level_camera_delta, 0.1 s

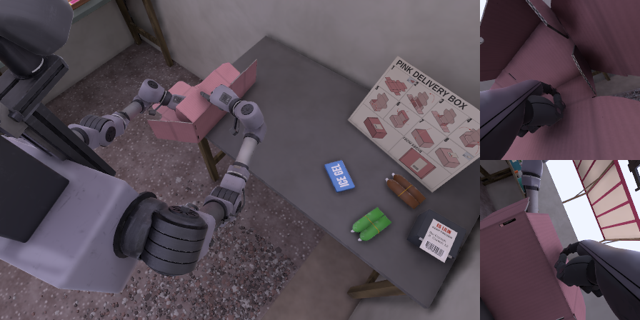R -142 851 722, -19 71 68, -81 -51 31, 0, tips 33 78 94, 27 112 120, 5 40 64, -11 37 58, -27 36 54. L -283 1017 752, 27 96 -1, -94 26 21, 0, tips 33 -78 95, 27 -111 121, 5 -40 64, -11 -37 59, -27 -36 54. Base. Camera 1810, -6 88 47, 100 6 0

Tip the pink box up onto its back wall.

R492503510494493484500t500500500i500498501m500501500r500500500l500500500 L497509498501500504500t500500500i498517505m500500500r500500500l500500500 B500500500
